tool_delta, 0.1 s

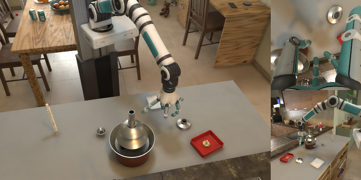R 153 905 839, 1 100 -3, 41 -3 -91, 53, tips 0 -34 147, 111 -36 131, 20 28 146, -20 28 147, -112 -37 129. Base. Camera 1096, 0 67 74, 100 0 0

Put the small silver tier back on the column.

R540493536500501496501t500500500i503499497m500500500r500500500l500500500 B500500500
